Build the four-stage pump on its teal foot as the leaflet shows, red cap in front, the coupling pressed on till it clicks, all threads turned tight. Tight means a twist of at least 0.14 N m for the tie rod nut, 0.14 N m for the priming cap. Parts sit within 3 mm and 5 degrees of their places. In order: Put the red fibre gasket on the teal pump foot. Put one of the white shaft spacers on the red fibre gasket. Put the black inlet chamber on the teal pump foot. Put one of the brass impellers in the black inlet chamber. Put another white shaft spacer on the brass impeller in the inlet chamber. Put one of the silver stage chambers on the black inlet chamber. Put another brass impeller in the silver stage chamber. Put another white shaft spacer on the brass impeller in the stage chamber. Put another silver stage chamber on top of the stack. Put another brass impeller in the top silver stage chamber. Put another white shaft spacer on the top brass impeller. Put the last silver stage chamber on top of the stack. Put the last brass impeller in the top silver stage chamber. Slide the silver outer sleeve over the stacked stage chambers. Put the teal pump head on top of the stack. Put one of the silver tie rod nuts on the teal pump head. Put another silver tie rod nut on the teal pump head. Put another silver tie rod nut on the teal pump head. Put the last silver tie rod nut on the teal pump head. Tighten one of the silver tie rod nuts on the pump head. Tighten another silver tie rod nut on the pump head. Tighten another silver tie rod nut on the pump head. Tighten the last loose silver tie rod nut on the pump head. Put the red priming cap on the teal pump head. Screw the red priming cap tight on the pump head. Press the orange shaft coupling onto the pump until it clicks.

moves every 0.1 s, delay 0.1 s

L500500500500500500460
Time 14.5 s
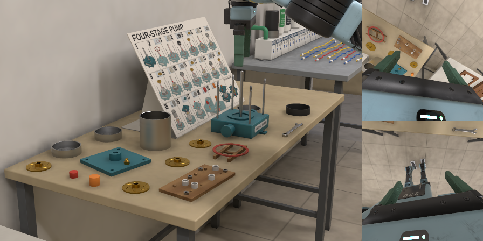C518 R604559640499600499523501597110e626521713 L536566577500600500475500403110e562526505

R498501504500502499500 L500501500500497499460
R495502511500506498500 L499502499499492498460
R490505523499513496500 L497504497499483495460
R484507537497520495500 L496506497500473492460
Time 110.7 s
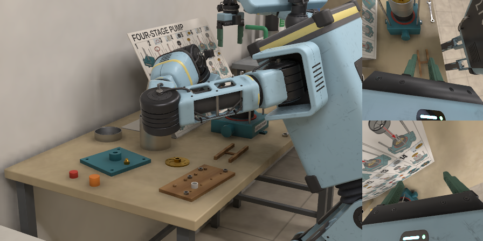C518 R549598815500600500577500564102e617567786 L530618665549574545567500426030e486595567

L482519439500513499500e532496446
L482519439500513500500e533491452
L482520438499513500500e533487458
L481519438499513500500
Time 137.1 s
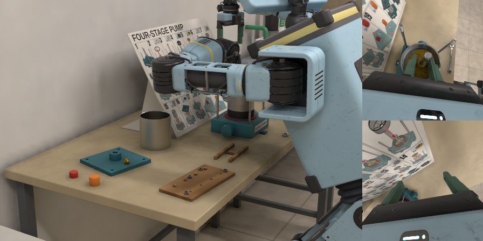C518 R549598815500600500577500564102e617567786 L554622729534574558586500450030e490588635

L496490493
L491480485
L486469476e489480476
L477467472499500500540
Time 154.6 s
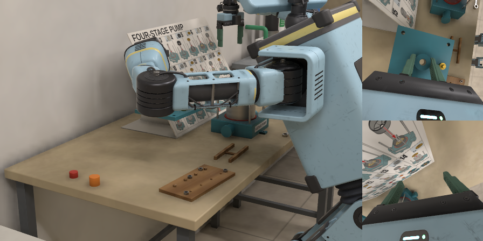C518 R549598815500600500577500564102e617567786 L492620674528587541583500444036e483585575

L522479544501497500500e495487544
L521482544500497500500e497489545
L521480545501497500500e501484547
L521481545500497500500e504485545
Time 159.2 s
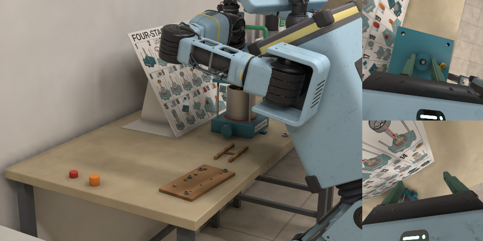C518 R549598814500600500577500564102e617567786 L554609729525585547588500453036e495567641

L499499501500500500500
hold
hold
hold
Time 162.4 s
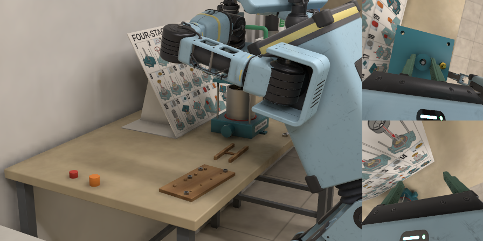C518 R549598815500600500577500564102e617567786 L554609729524587544588500452036e496567642

L500505499500499500500
L500506499
L500508499
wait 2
L499505499
L499502499
L499501499499498500500
L498501498499497500500
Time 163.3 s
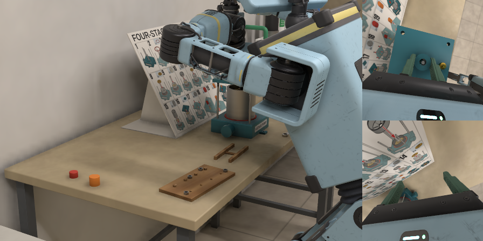C518 R549598815500600500577500564102e617567786 L554609729524586544588500453036e496567641

L499501498499498500500
L500501497499500500500
L501501498
L501501498499501500500
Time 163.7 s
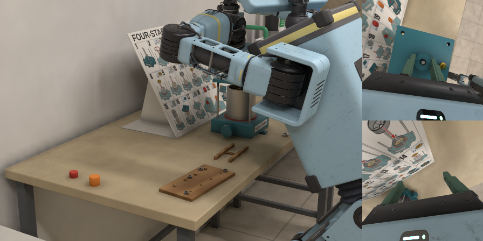C518 R549598815500600500577500564102e617567786 L554609729524586544588500453036e496567641

L501501500
L501501501500499500500
L500501502500498500500
L499501503
L498501502
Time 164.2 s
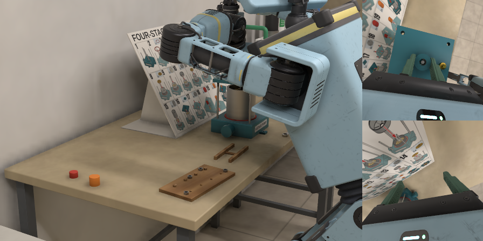C518 R549598814500600500577500564102e617567786 L554609729523587544588500453036e496567642

L497501500500501499500
L497501498500502499500
L498501497
L500501498
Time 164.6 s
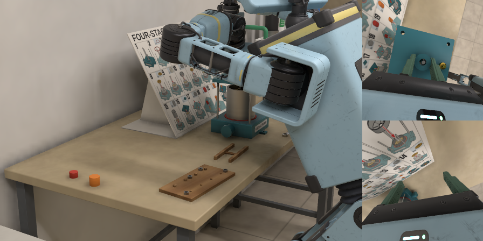C518 R549598815500600500577500564102e617567786 L554609729524587544588500453036e496567641

L501501498499498500500
L502501498
L503501500500498500500
L503501501500500500500
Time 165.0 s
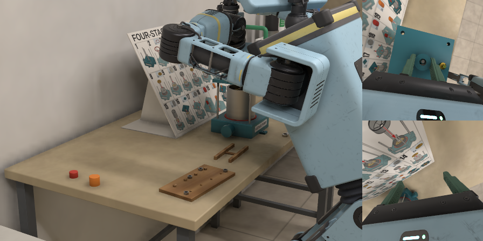C518 R549598815500600500577500564102e617567786 L554609728523587544589500454036e496567641

L502501503500502500500
L500501503
L498501503
L498501501
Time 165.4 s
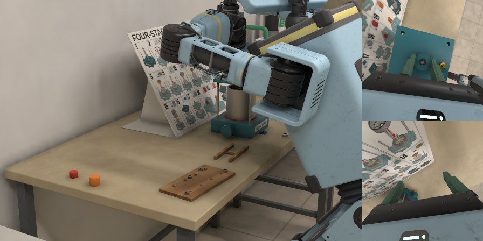C518 R549598814500600500577500564102e617567786 L554609729524587544588500453036e496567642

L498501499500499499500
L499503499
L499505499
L499507499
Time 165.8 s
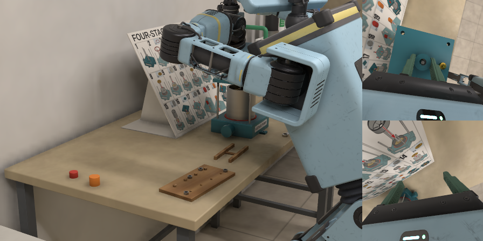C518 R549598815500600500577500564102e617567786 L554609729524586544588500453036e496567642

L499508499
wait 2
L499505499
L498502499499499500500
hold
L498501498499498500500
hold
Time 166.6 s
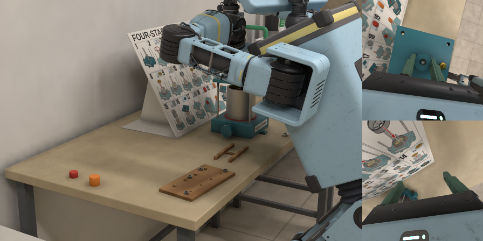C518 R549598815500600500577500564102e617567786 L554609729524586545588500453036e496567641

L500501498499500500500
L501501499499502500500
L502501499
L502501501
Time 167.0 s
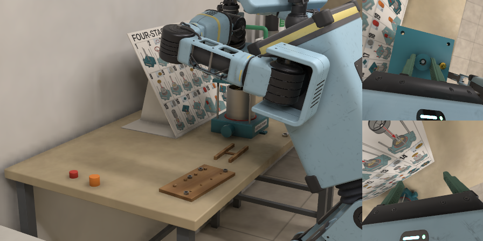C518 R549598815500600500577500564102e617567786 L554609728523586545588500453036e496567641

L502501502499500500500
L501501503499498500500
L499501503e502498502
L497501502e500500500
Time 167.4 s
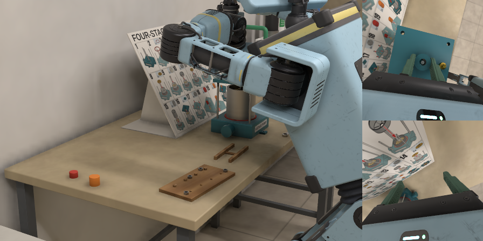C518 R549598814500600500577500564102e617567786 L554609729523587544589500454036e496567642

L496501500500501499500e499501499
L497501499500502499500e497501496
L498501497
L499501497
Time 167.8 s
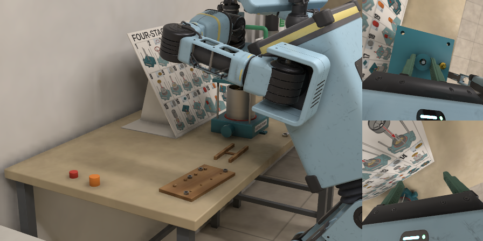C518 R549598815500600500577500564102e617566786 L554609729524586544588500453036e496567641

L501501497499498500500
L502501498
L503501500499498500500
L503501501499500500500
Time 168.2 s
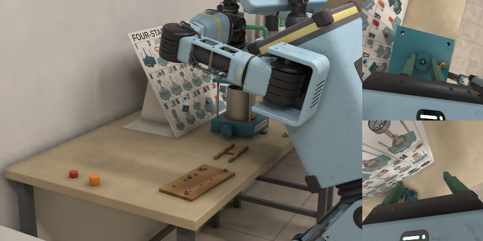C518 R549598815500600500577500564102e617567786 L554609728523586545589500454036e496566641

L502501503499502500500
L500501504
L498501503500502499500
L498501501500501499500
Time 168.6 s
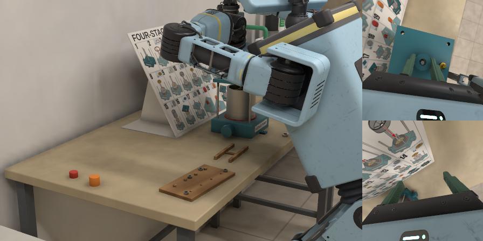C518 R549598814500600500577500564102e617567786 L554609729523587544588500453036e497566642

L499502499500499499500
L499503499
L499505499
L499507499
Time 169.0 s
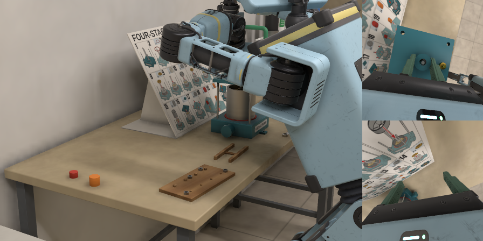C518 R549598815500600500577500564102e617567786 L554609729524586544588500452036e496567642

L499508499
L499509499
hold
L499509499499499500500
hold
L499508499
L499505499
L498502499
L498501499499498500500
L498501498499497500500
L499501497499498500500
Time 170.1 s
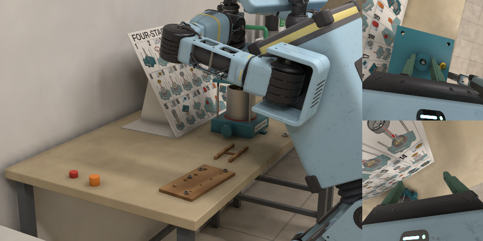C518 R549598815500600500577500564102e617567786 L554609729524586545588500453036e496567641

L500501497499500500500
L501501498
L502501499499502500500
L503501501
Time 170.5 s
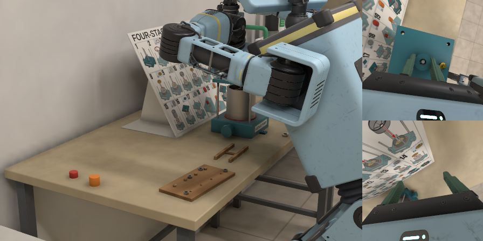C518 R549598815500600500577500564102e617567786 L554609728523586545589500453036e496567641

L502501502500500499500
L501501503500498499500
L499501503
L497501502
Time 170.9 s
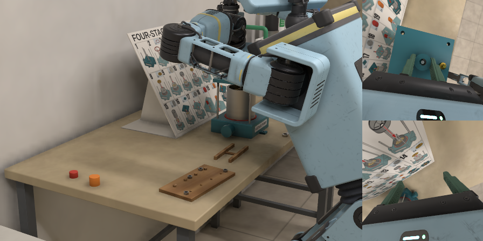C518 R549598814500600500577500564102e617567786 L554609729523587544589500454036e496566642

L496501500500501499500
L496501499500502500500
L497501497
L499501496
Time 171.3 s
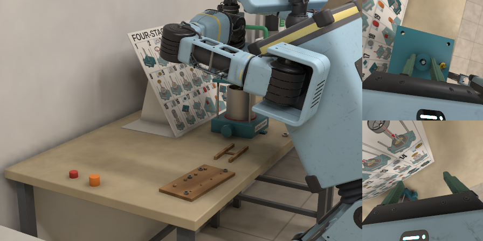C518 R549598815500600500577500564102e617567786 L554609729524587544588500453036e496567641

L501501497499499500500
L502501498499498499500
L504501500
L504501501
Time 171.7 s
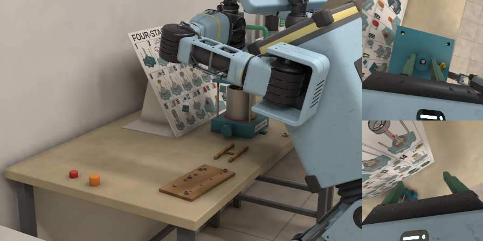C518 R549598815500600500577500564102e617567786 L554609728523586545588500453036e496567641

L502501503499501500500
L500501504
L498501504500502499500
L498501501500501499500
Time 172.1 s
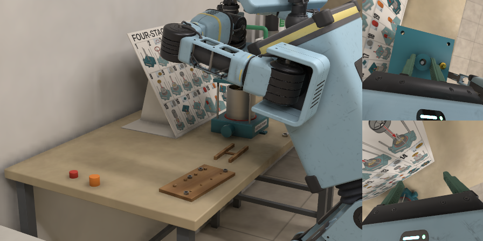C518 R549598814500600500577500564102e617567786 L554609729523587544588500453036e497567642

L498502499500499499500
L499503499
L499505499
L500507499
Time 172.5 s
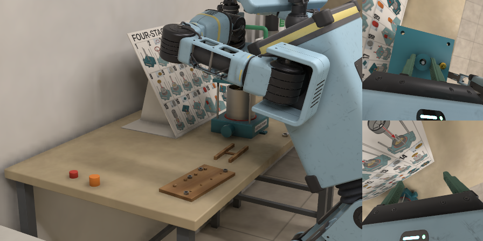C518 R549598815500600500577500564102e617567786 L554609729524586544588500453036e496567642

L500508499
L500509499
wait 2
L500505499
L500502499
L500498499499500500500
L500495499500501500500
